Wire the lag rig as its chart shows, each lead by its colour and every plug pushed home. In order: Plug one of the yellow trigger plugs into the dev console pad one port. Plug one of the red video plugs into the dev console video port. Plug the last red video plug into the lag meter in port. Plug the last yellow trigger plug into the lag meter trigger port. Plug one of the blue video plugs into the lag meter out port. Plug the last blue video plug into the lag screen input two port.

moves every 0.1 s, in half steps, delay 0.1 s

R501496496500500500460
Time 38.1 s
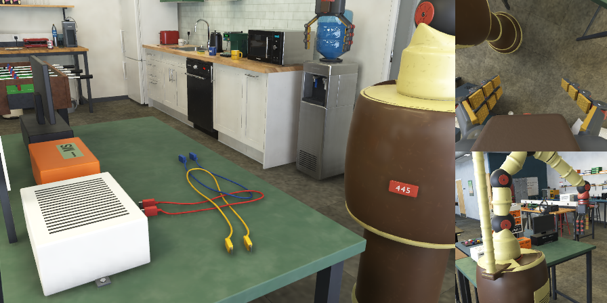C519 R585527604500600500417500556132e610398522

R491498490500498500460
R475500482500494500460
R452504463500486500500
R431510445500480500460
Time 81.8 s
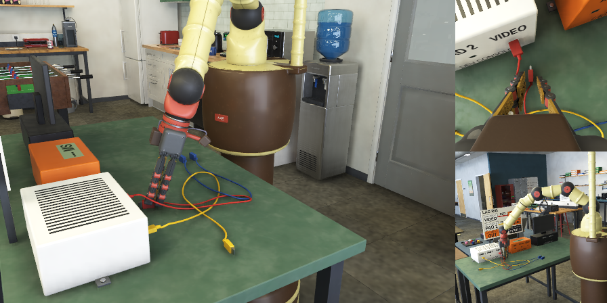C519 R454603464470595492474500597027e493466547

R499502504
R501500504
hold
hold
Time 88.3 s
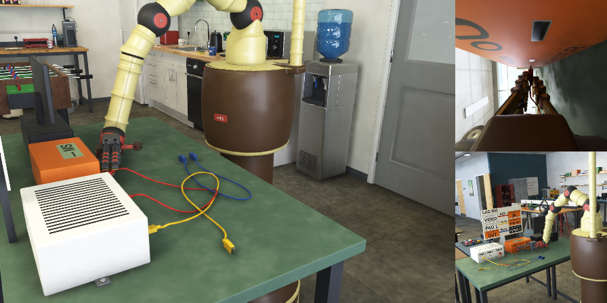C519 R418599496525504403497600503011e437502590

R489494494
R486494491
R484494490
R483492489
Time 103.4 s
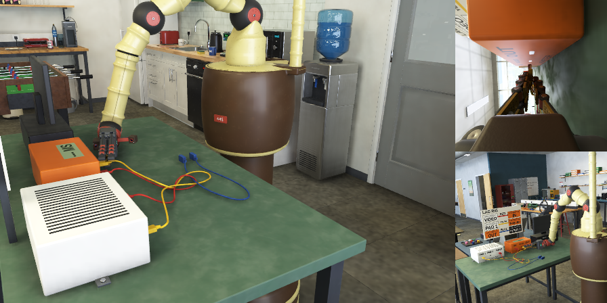C519 R410600514525505403497600504009e431501601

R495494496
R497496497
R497496497
R495496496
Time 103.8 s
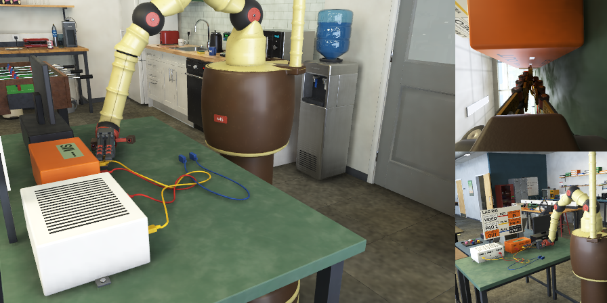C519 R408599513525505403497600504009e430501601

R495498496
R493496495
R491496495
R488494491
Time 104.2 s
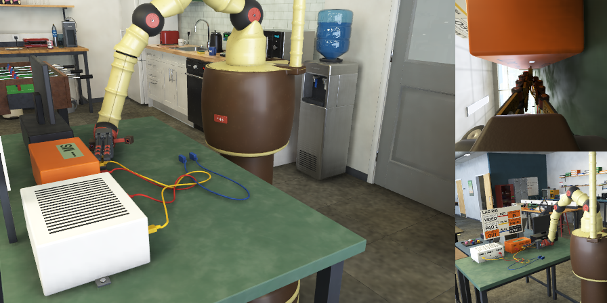C519 R407599512526504403497600504009e430502600

R486494491
R484494490
R484492490
hold
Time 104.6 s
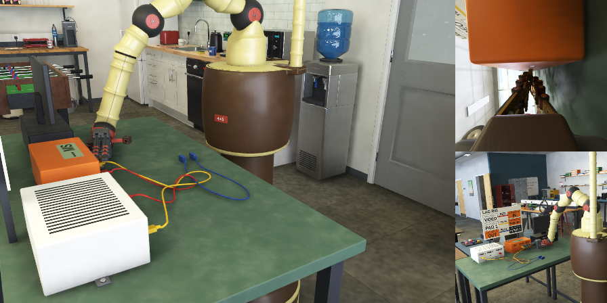C519 R406599511526505404497600504009e430503600

hold
hold
R492492493
R495492496
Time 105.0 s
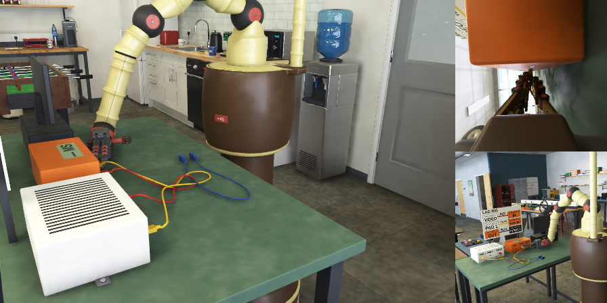C519 R406599511526505404497600504009e430503600

R499492497
R500494500
R503492503
R505492504
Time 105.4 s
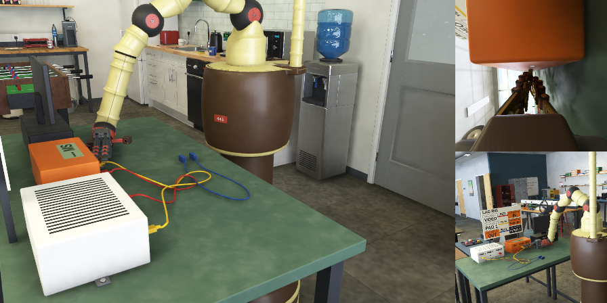C519 R406599511525505403497600504009e430502600

R507492505
R507494505497500501500
hold
hold
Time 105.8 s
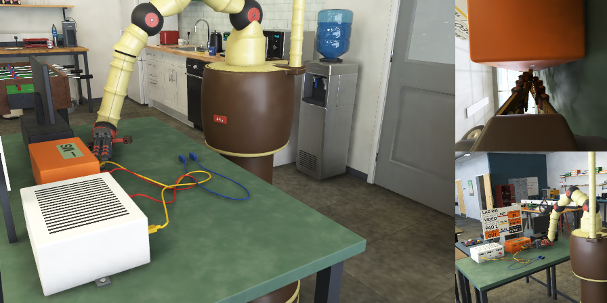C519 R406599511525505403497600504009e430501600

R504494501500500500500
hold
hold
hold
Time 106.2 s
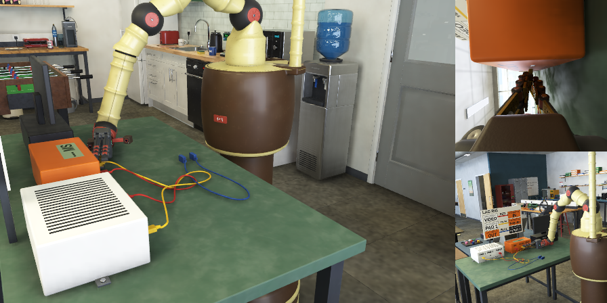C519 R406599511524505403497600505009e430501600

R504496501497500501516
hold
hold
hold
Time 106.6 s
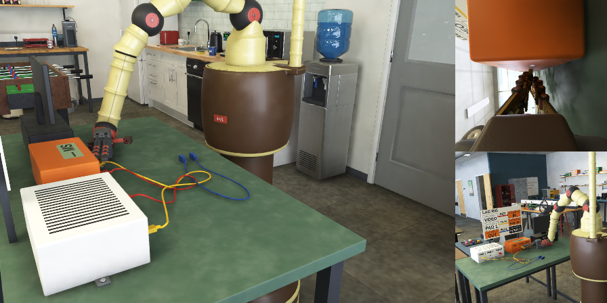C519 R406599511524505403497600504009e430502600

hold
hold
hold
hold
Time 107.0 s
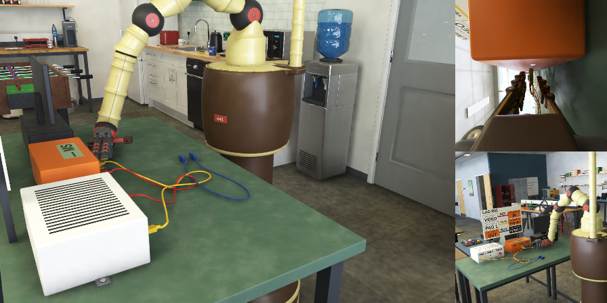C519 R406599511524504403497600504025e430502600

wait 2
R496494518
R488490534
R489486541501498498500
R502484535505498493500
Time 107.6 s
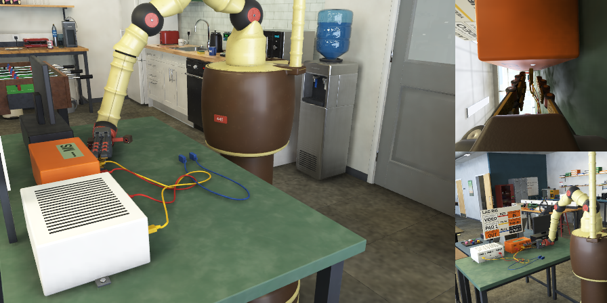C519 R405599514524504403497600504025e429501602

R519482530516492478500
R531478526530486464500
R538476524542480454500
R542476524553478447500
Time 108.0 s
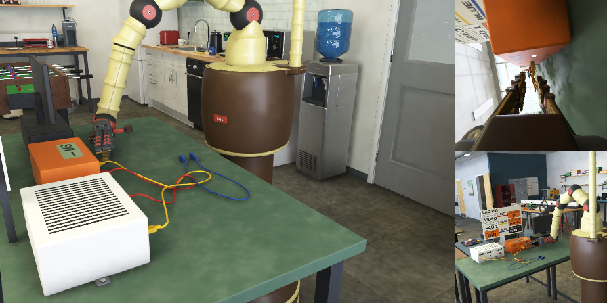C519 R407596521530510405511598514025e428494605

R542478524560478447500
R545480523565480451500
R547480523570482455500
R551476523572482460500
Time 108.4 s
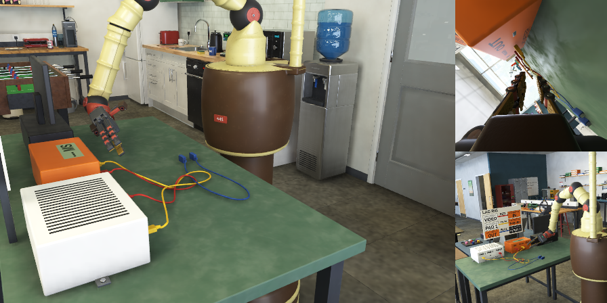C519 R416592526549530419539576552025e427479604

R553476524576484468500
R555478524579486476500
R557478525583490483500
R559478524584492492500
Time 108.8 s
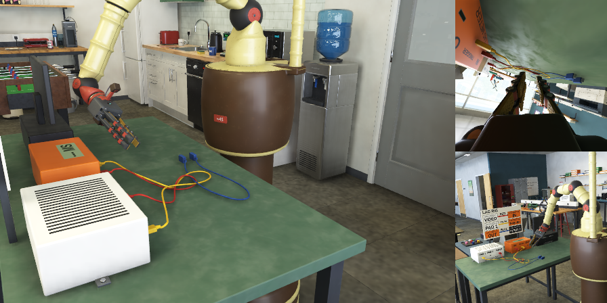C519 R426588530566551445546529584025e431466597

R562478523583492500500
R562480523583494511500
R564484523581496523500
R565484521576500536500
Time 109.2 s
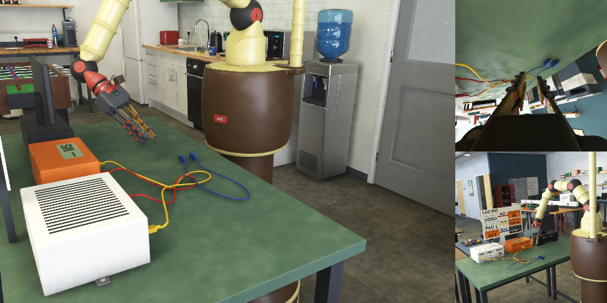C519 R438585535569570484544478587025e441453586

R565486520568502548500
R563490519560504558500
R560496516546508566500
R557502512533510574500
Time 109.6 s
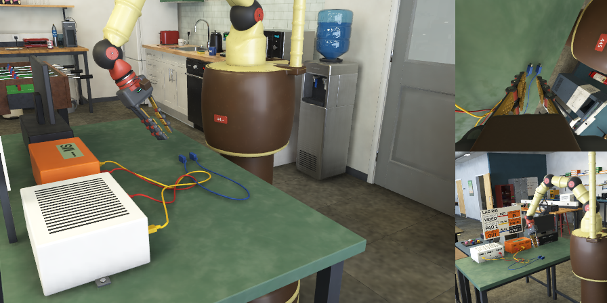C519 R450583539545587521556454568025e460441576

R552510508514512578500
R547520504499512574500
R538534501487506559500
R529548498483500541500
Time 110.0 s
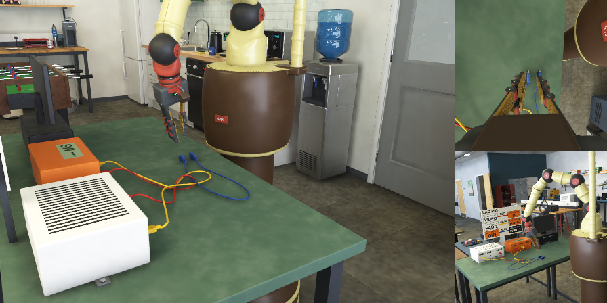C519 R461586540501595532580480557025e483432571

R515554495488496521500
R504548495
R499528497
R500508500
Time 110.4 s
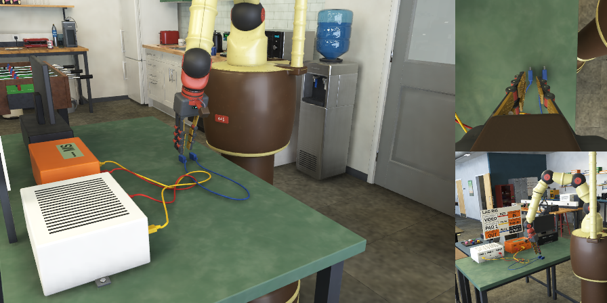C519 R464596539482595526581499558025e491437567

R501496503497500501500
hold
hold
hold
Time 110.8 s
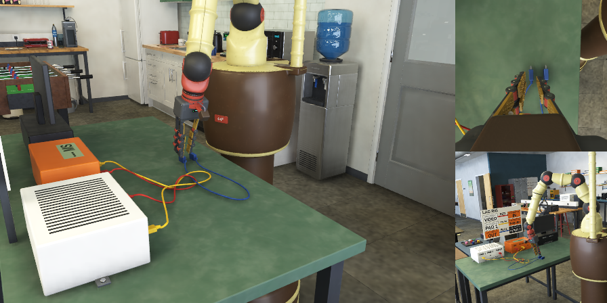C519 R465597539482595525581500558025e491438567

hold
R497498503
R497498503
R497498503
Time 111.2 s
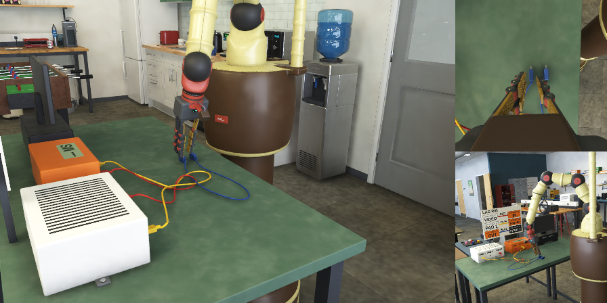C519 R464597539482595525581500558025e491438567

hold
hold
hold
R501504504
R502512505
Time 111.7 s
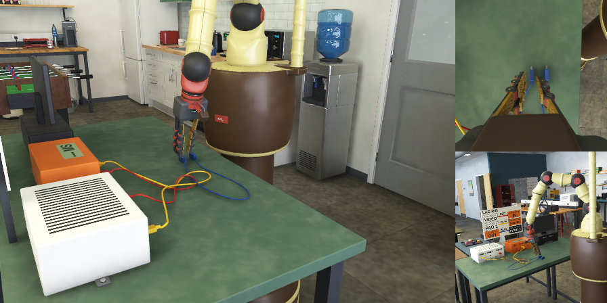C519 R464598539482595525581500558025e491438567

R502520505
R501520503
R499516502
R499512502
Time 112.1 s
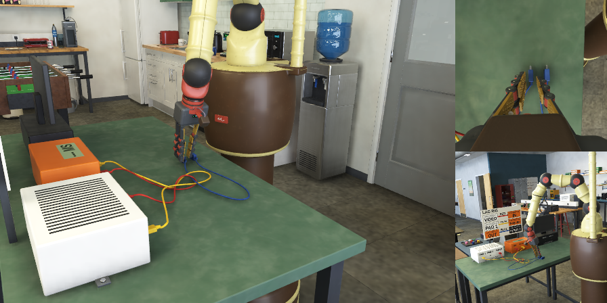C519 R464602539482595525581500558025e490441565

R501508504
R501506504
hold
hold
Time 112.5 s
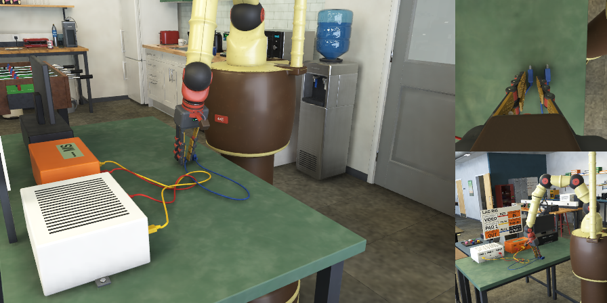C519 R464604539482595525581500558025e490443564

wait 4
R501496504
hold
hold
hold
R499496502500500500475
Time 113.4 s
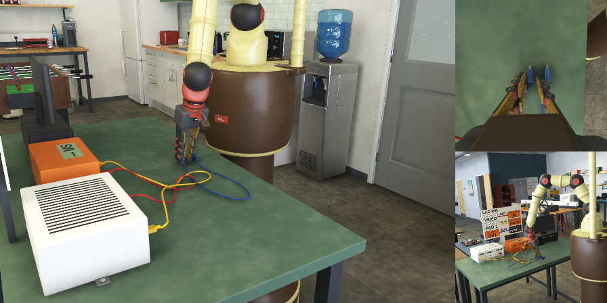C519 R465604540482595525581500558025e490443564

hold
hold
hold
hold
hold
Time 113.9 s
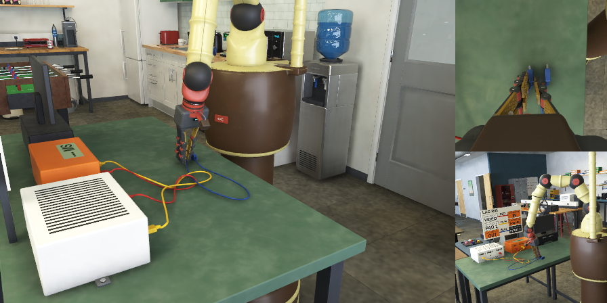C519 R465604539482595525581500558012e490443564

hold
hold
hold
hold
R499478504
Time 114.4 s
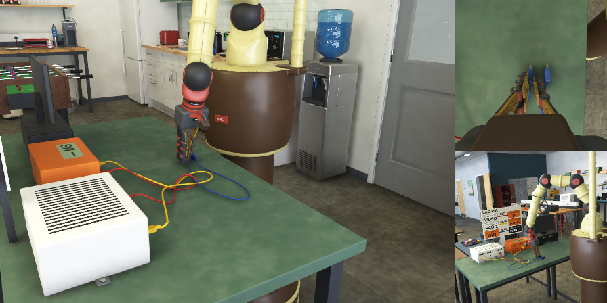C519 R465604539482595525581500558011e490443564

R494458504501500498500
R482434504509496488500
R470428506516490474500
R461438503518484456500
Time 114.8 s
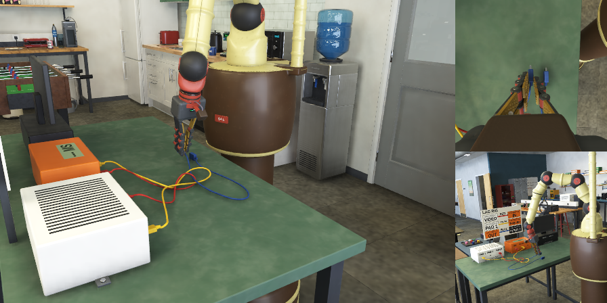C519 R462595540486595527580495560011e489438567

R458456504517480442500
R454470503506480430500
R451476501491482424500
R448484502472486424500
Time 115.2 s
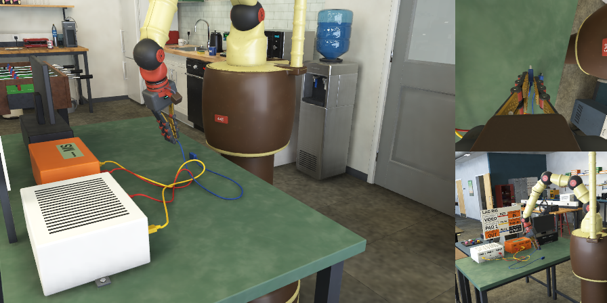C519 R454587540520592534562461568011e474437569

R448488502457490431500
R448494502445494442500
R449498499435496451500
R448502496427500461500
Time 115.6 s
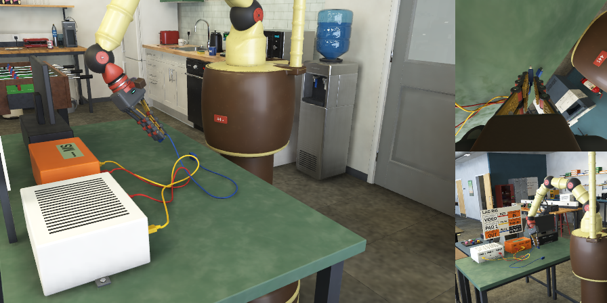C519 R443585540558581510538463585011e452445578

R449504494423502472500
R449506494421504484500
R451508495417506495500
R453510494417508506500
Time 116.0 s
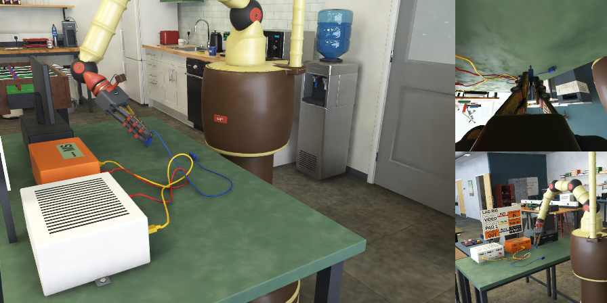C519 R432586539570565470535505594011e437454591

R455510494419510513500
R456512492422510522500
R456512492423512529500
R458512491427514537500
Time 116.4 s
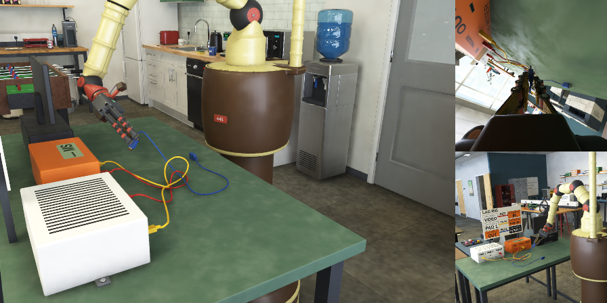C519 R422589537561546435535558574011e428464603

R460514492430516540500
R458514491432520546500
R457518491435522549500
R450522486442524547500
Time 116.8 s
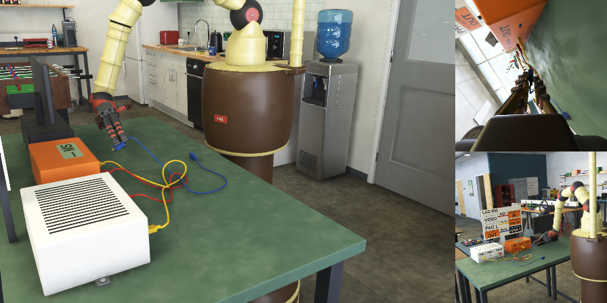C519 R414592536542524413518592534011e425477611

R445530482453524542500
R447532481468520529500
R459528483484512513500
R477516487
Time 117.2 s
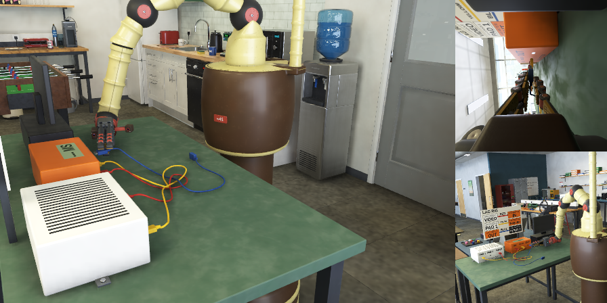C519 R402598532526506404496600506011e423495613

hold
R502498501
hold
hold
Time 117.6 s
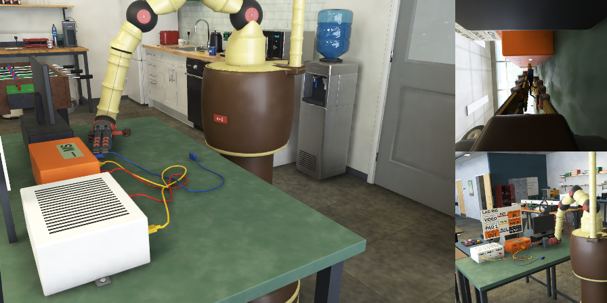C519 R400599531525506403496600505011e423499612

hold
R503498499
R505498498
R505496498
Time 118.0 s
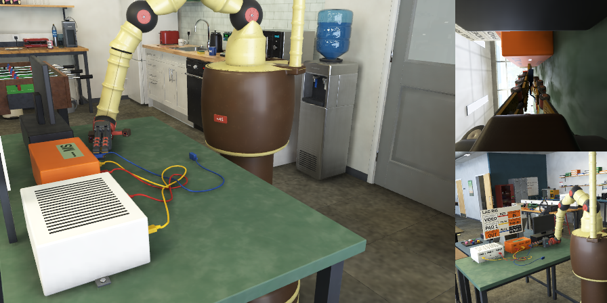C519 R400600531525506403496600505011e423499612

hold
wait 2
R501496498
R499496496498500499500
R496496492
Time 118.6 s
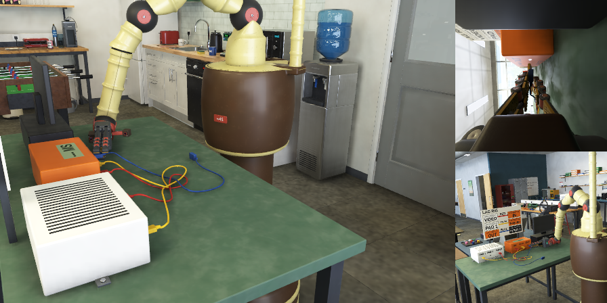C519 R400599531525506403496600505011e423499612

R496498492498502499500
R496496494498502499500
R495496496
R495496496
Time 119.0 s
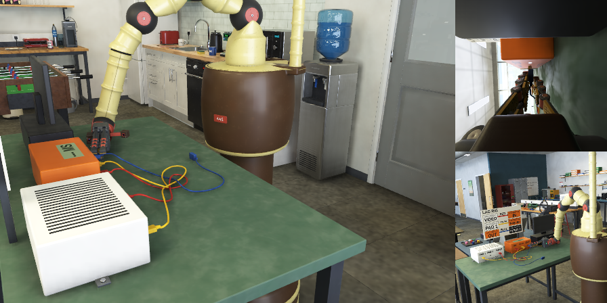C519 R399600529524505403497600504011e423501611

R495496496
R497496497
R495494496
R495496496
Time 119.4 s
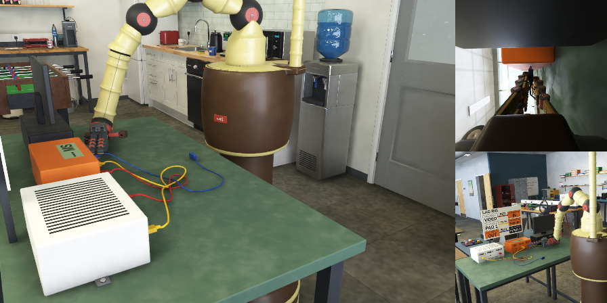C519 R398599528525504403497600504011e423502611

R494496494
R490496492
R488494491
R484494490
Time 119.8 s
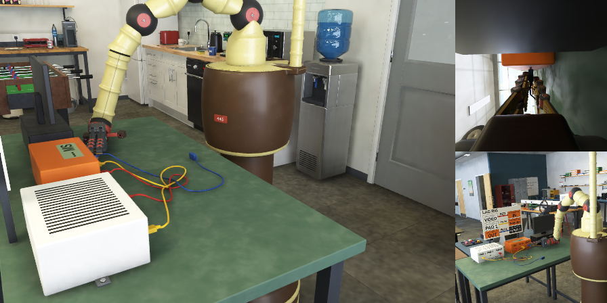C519 R397599528525504403497600504011e422502611

R483494488
R484492490
R486492491
hold
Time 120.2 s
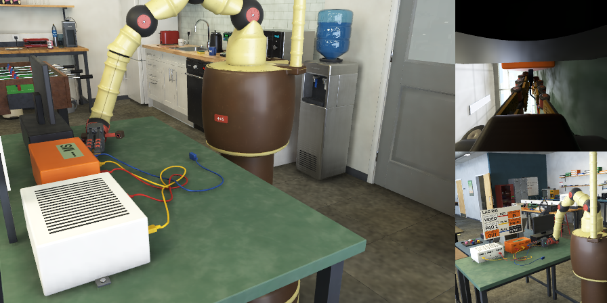C519 R396599527526504404497600504011e422503610

hold
R490492492
R493492495
R497492497
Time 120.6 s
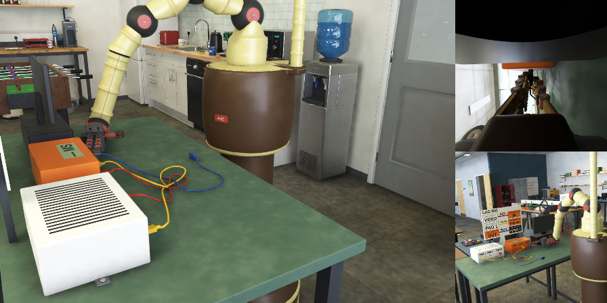C519 R396599527526504404497600504011e422504610

R500492500
R503492503
R507492505
hold
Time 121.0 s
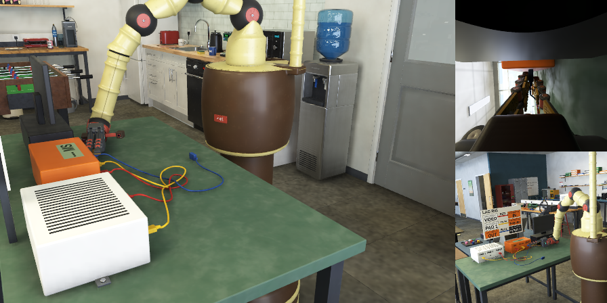C519 R396599527525505403497600504011e422502610

hold
hold
R506494502500500500500
hold
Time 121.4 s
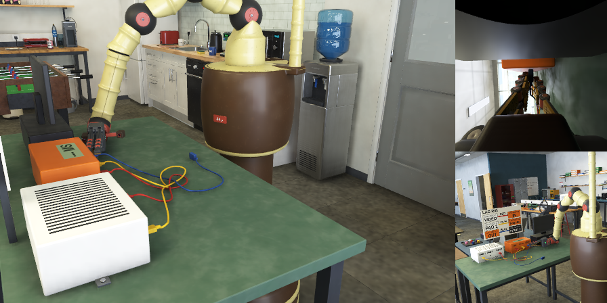C519 R396599527524505403497600504011e422501610

hold
hold
R505494504497500501516
hold
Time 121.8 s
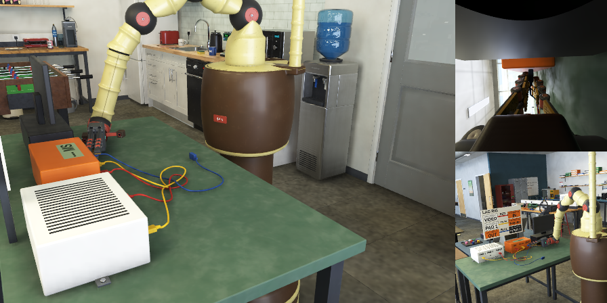C519 R396599527524505403497600505011e423501610

hold
hold
hold
hold
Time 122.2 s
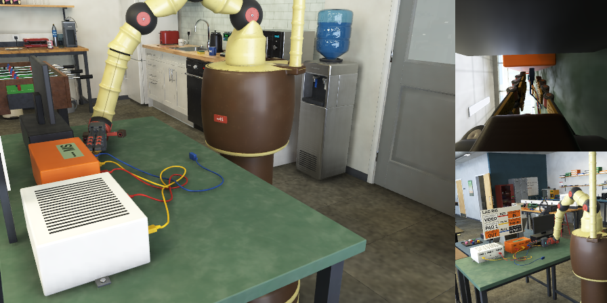C519 R396599528524505403497600504026e423501611

hold
R503498499
hold
hold
hold
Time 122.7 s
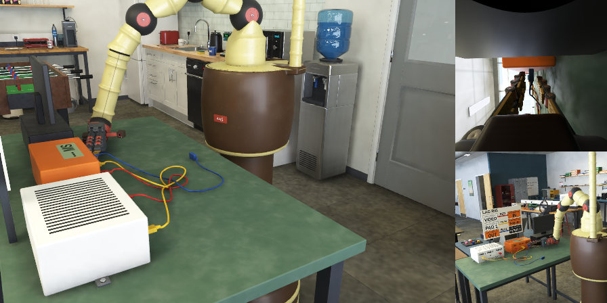C519 R396599527524504403497600504027e422501610

hold
hold
R504496501500498500500
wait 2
R496494516
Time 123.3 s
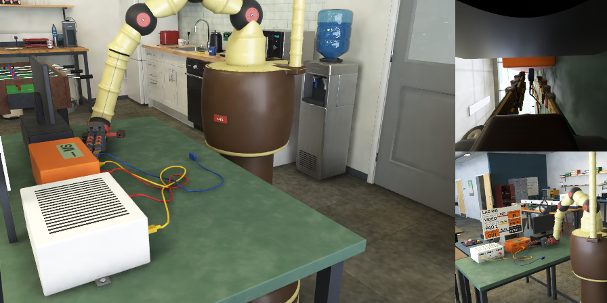C519 R396599527525504403497600504027e422502610

R488492532
R488488538
R498486533504500495500
R516482527513496481500
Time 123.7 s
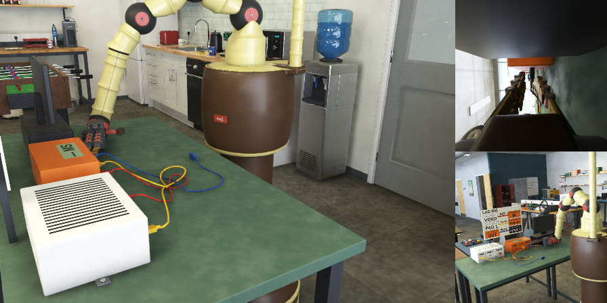C519 R394598533525504403497600504027e421501614

R530478524524490468500
R539476523537484456500
R541478521546480451500
R544478520553480449500
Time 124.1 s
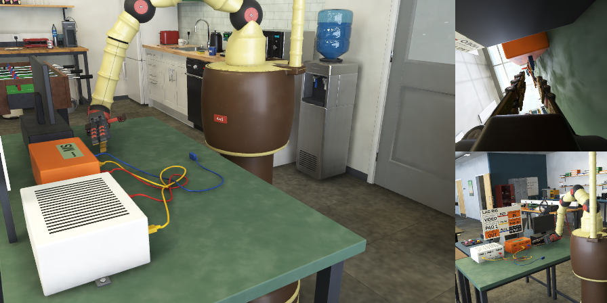C519 R400594538534515407521595523027e421491616

R546480521559480449500
R548480520564482453500
R551480518566484458500
R556478516569486463500
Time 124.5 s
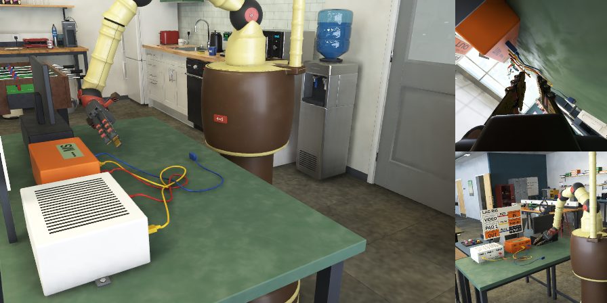C519 R409591542553535423545566560027e421477613

R560478517571486468500
R563480519575488476500
R564480517577490481500
R567478516580492491500
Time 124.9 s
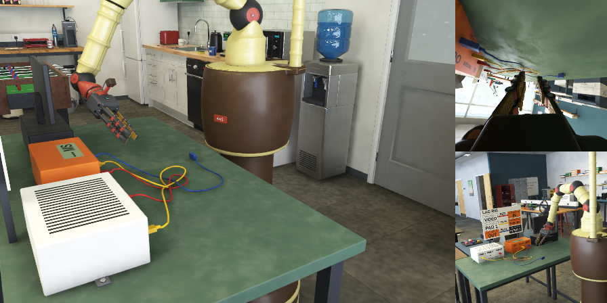C519 R421588545567554449549519585027e426464605

R571480515579492499500
R574480514579494510500
R578484514579496518500
R578484509572496530500
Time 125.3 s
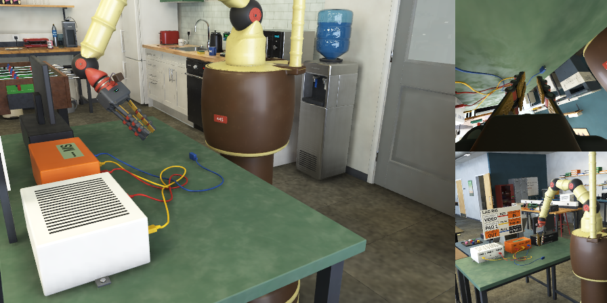C519 R435585548568572487547471583027e436451594

R578486507567498539500
R579490505560500552500
R582494504550502561500
R580500502537506569500
